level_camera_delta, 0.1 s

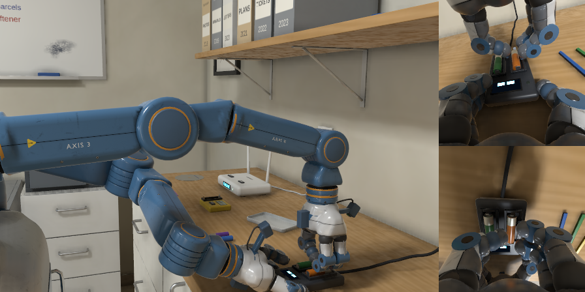R 195 336 779, 1 100 -3, 37 -3 -93, 9, tips 0 -17 108, 15 15 109, -16 15 109. L 127 362 765, 85 39 36, 33 14 -93, 67, tips 0 46 116, 15 -36 116, -15 -50 117. Camera 387, 0 15 99, 100 -1 0

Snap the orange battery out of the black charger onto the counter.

R501506500500500500501t500500500i500500500m500501501 L500500500500500500485t500490499i500500500m501516499
